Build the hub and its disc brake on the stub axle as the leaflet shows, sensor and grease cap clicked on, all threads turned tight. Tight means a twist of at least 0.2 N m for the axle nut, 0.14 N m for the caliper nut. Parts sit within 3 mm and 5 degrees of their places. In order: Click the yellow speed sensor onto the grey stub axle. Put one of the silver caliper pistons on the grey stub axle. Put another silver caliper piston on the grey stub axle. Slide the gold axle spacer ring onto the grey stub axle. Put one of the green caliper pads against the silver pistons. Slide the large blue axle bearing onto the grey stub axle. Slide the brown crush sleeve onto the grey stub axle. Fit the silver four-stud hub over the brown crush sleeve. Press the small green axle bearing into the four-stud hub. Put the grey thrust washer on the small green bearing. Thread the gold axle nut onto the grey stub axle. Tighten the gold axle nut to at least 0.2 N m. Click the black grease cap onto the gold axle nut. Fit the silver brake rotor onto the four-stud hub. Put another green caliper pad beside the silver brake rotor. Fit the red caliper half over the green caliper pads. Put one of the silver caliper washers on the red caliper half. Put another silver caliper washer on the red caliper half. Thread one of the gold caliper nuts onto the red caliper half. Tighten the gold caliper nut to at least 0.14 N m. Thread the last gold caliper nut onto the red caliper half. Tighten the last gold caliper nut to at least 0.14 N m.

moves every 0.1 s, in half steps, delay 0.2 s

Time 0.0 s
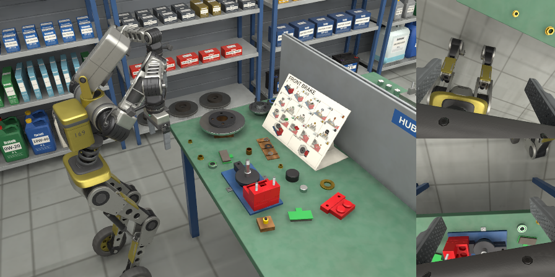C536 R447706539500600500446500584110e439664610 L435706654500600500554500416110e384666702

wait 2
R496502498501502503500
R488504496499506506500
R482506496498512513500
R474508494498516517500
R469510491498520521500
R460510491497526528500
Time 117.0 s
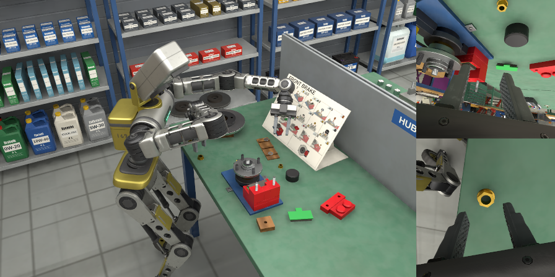C536 R478773614500600500566500575046e497698547 L568748600481571432596500474040e514716670

R500550500
R500546500
R500536500
R500526500
R500514500
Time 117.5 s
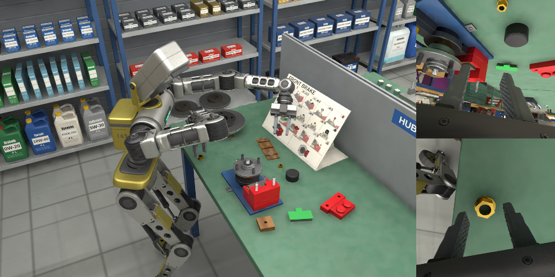C536 R479782614500600500567500574046e498703549 L568748600481571432596500474040e514716670

hold
hold
R500500500500500500460
R500500500500500500460
R500500500500500500460
R500500500500500500477
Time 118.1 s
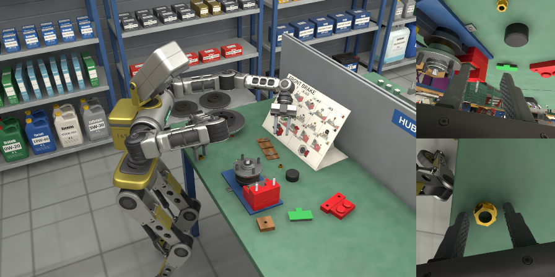C536 R479786614500600500567500574046e499705550 L568748600481571432596500474040e514716670

hold
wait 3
R508472493500496500500e495478487
R518444482500488500500
R543432459500472500500
R568436435500456500500
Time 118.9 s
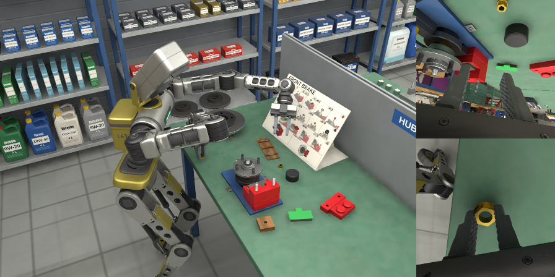C536 R479784614500600500566500575023e498703549 L568748600481571432596500474040e514716670

R580438424500450500500
R584440421500448500500
R583440423500446500500
R583440423498446499500
R584442421498444499500
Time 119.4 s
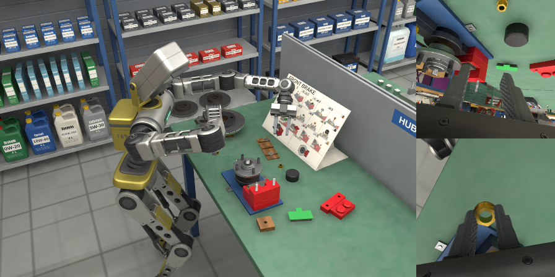C536 R499765595500600501529499596023e494697526 L568748600481571432596500474040e514716670

R585444419498444499500e476494454
R584448421498446499500e479494465
R579454425498448499500e486498475
R563468440498458499500e492502485
R545480460500470500500e496502494
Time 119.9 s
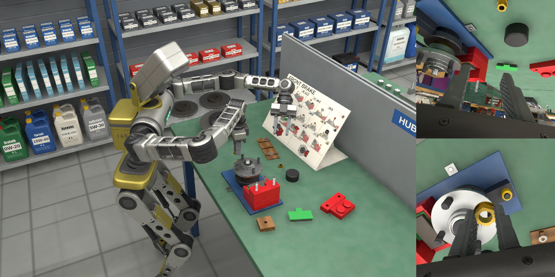C536 R521750574500600500480499598023e487696511 L568748600481571432596500474040e514716670

R523492480500484500500
hold
R500500500
hold
hold
hold
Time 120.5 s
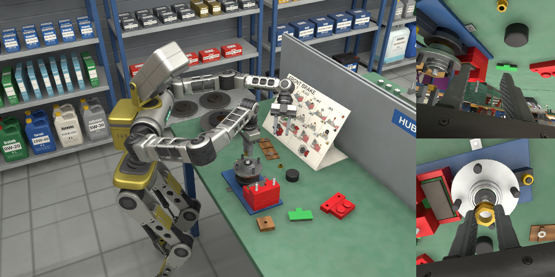C536 R530746566500600500462500592023e486697509 L568748600481571432596500474040e514716670

R500520500
R500538500
R500540500
R500528500
R500514500
hold
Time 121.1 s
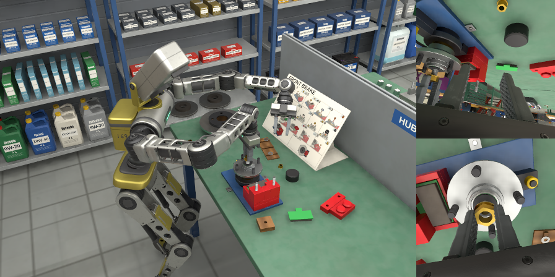C536 R530752566500600500462500592023e486700508 L568748600481571432596500474040e514716670

hold
hold
R500506500
R500510500501508498500
R500508500501546498500
R502502501500588500500
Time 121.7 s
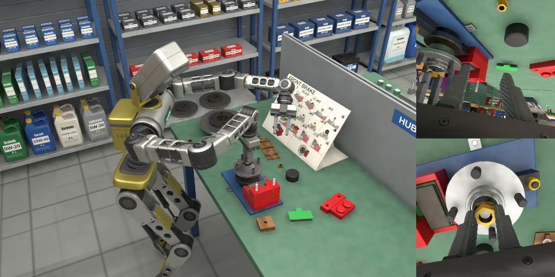C536 R529754566500600500462500592023e487701508 L568748600481571432596500474040e514716670

R502502501500608500500e498484504
R503502499500612500500
R501502498500612500500
R501502498500612500500
R500502500500612500500e496486503
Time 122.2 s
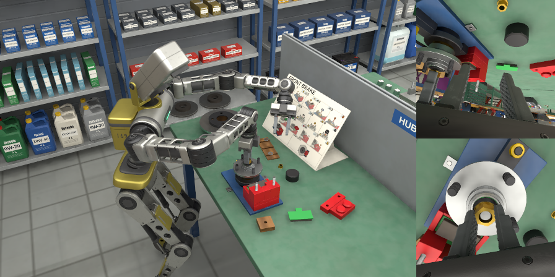C536 R529755566500600500545500589023e486698508 L568748600481571432596500474040e514716670

R500502500500612500500
R500502500500612500500
R500502500500612500500e496482504
R500502500500612500500
R500502500500614500500
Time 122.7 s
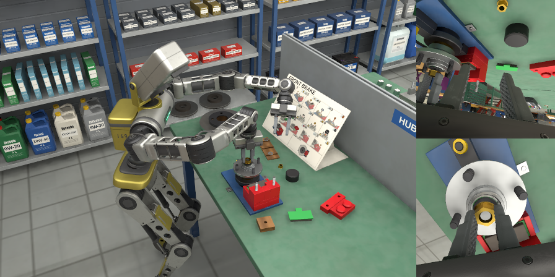C536 R529755566500600500600500507023e485695509 L568748600481571432596500474040e514716670

R500502500500614500500
R500502500500612500500e495478506
R500500500500612500500
R500500500500612500500
R500500500501612498500
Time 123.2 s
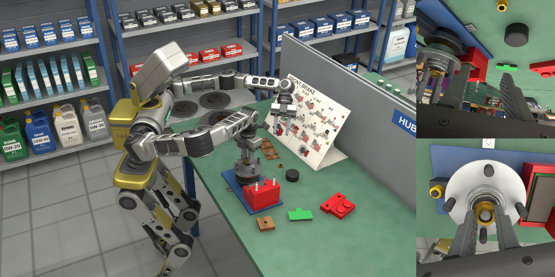C536 R529755566500600500555500417023e484690511 L568748600481571432596500474040e514716670

R500500500500612500500
R500500500500612500500e494476513
R500500500500612500500
R500500500500612500500
R500500500500612500500
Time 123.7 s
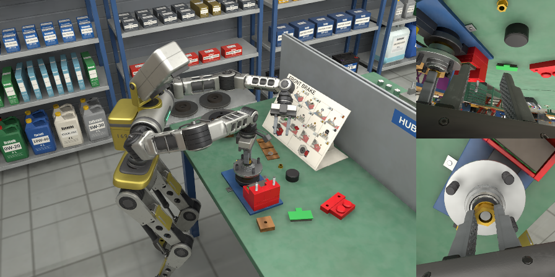C536 R529756566500600500466500406023e483685513 L568748600481571432596500474040e514716670

R500500500500612500500
R502500501500612500500e492470521
R502500501500612500500
R502500501500606500500
R502500501500566500500
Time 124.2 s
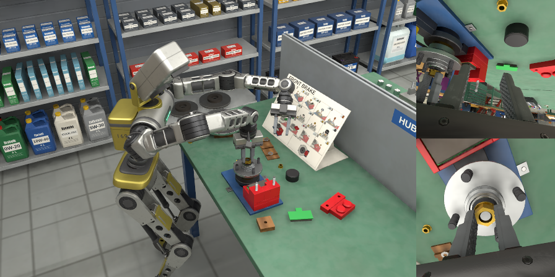C536 R529756566500600500400500493023e481679517 L568748600481571432596500474040e514716670

R502500501500524500500
hold
hold
R502500501500500500511
hold
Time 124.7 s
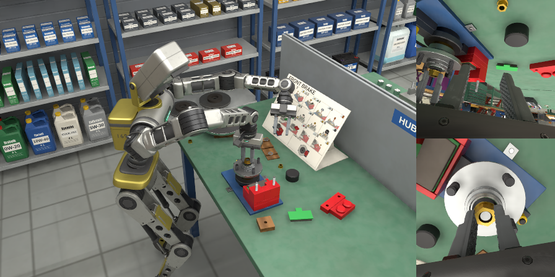C536 R529756566500600500406500533023e480675520 L568748600481571432596500474040e514716670

R500500500500498500500
hold
R498500499500492500500
R499500502500452500500
R499500502500408500500
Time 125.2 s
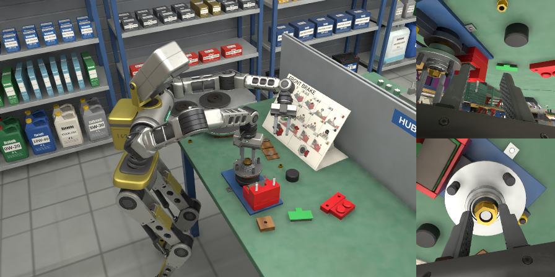C536 R529756566500600500405500532034e480675520 L568748600481571432596500474040e514716670

R501500498500386500500
R501500498500382500500
R500500500501384498500
R500500500501384498500
R500500500500382500500e505520489
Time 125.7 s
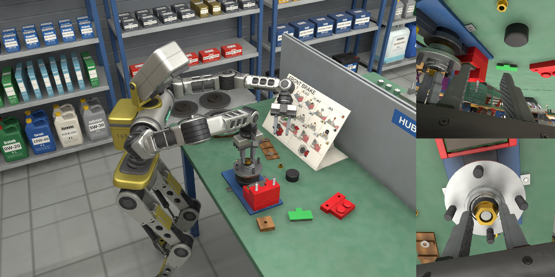C536 R529756566500600500410500456034e482681515 L568748600481571432596500474040e514716670

R500502500498382499500
R500500500498384499500
R500500500500384500500
R500500500500384500500
R500500500500382500500e504516493
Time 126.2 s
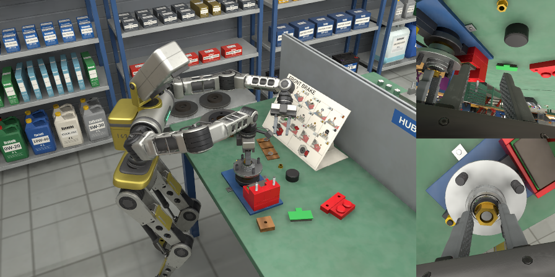C536 R529755566500600500508500400034e484687512 L568748600481571432596500474040e514716670

R500500500500382500500
R500500500500384500500
R500502500500384500500
R500500500500382500500e504514497
R500500500500382500500
